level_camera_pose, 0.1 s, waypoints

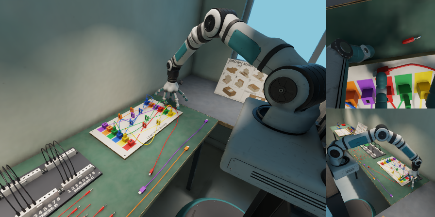R 82 565 983, -2 100 -2, -20 -2 -98, 97, tips 0 -28 146, 111 -36 129, 69 94 130, -13 20 146, -110 -36 130. Base. Camera 1367, 4 54 84, 100 -7 0
R521641496498600498480498402097t500500500i500500500m500500500r500500500l500500500 B500500500

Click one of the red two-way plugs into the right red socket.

R520641493499600498480498402102i501500500r495507504l499500499
